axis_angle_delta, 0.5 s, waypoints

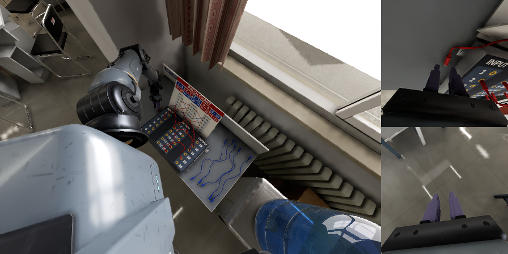R -278 33 820, -51 5 -86, -1 100 7, 24. L 55 631 844, -19 -41 -89, 63 -75 20, 24. Base. Head 74 69. Camera 175 54 1745, 10 35 -93, 96 -27 0

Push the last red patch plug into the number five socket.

right position: 0.0 0.0 0.0
left position: 1.5 0.0 -2.3; rotation: 0.06 0.84 0.54 18.2
base: 0.0 0.0 0.0
